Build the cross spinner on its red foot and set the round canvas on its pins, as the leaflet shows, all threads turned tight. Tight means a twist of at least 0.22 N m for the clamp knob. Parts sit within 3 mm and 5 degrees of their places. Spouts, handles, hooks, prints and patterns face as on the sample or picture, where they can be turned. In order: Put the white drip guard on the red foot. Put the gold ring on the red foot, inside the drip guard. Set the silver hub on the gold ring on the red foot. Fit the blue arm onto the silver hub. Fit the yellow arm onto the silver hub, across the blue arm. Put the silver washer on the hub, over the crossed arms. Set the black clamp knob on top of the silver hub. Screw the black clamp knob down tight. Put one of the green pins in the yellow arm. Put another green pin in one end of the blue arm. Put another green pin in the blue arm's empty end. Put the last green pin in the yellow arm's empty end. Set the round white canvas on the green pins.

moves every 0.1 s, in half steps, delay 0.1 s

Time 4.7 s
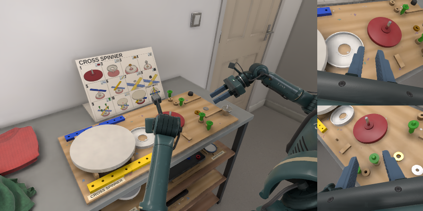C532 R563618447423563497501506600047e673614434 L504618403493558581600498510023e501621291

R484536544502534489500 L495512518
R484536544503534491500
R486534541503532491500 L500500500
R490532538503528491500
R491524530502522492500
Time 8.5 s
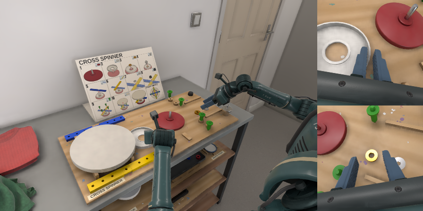C532 R559636461436572527539500592047e664619433 L501643415491559580599500512013e509631299

hold
L500500500500500500497
hold
L500500500500500500497
hold
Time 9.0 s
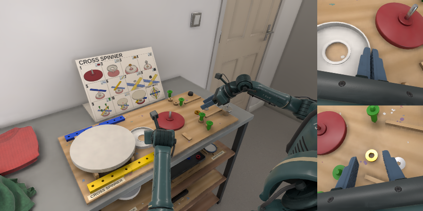C532 R559636461436572527539500592047e664619433 L501643415491559580599500512003e509631299

hold
L517496503
L533490507
L539470508500500500508
L534448511
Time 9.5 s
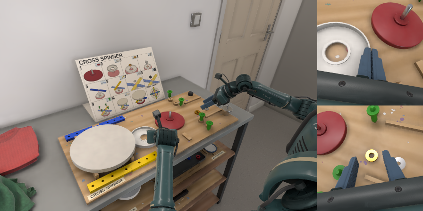C532 R559636461436572527539500592047e664619433 L504642416491559580599500512001e510631300

L537430526500506500500
L542428544500512500500
L552444564501518502500
L563466576501522502500
L568484580500524500500
